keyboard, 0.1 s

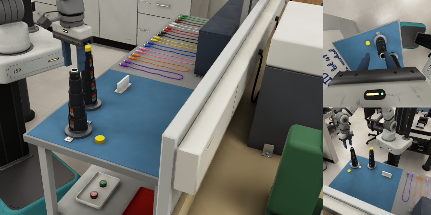R -224 476 988, 0 100 -1, -82 1 57, 43. Base. Camera 732, 3 52 85, 100 -6 0

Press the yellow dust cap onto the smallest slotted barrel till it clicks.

> d4 f4 s5 q4
